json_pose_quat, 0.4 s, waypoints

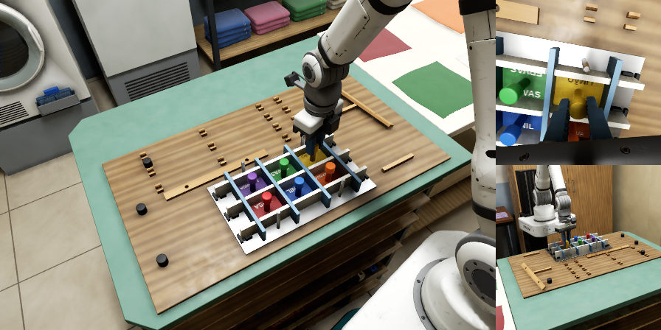R 478 -100 85, 1 0 -100, 5 -100 0, 20. Base. Camera 119 373 719, 51 -39 -77, -65 -76 -5
{"arm": {"position": [0.478, -0.100, 0.085], "rotation": [0.002, 1.000, 0.025, 0.003], "gripper": 0.020}, "base": [0.000, 0.000, 0.000]}

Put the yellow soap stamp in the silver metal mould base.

{"arm": {"position": [0.478, -0.100, 0.073], "gripper": 0.010}}
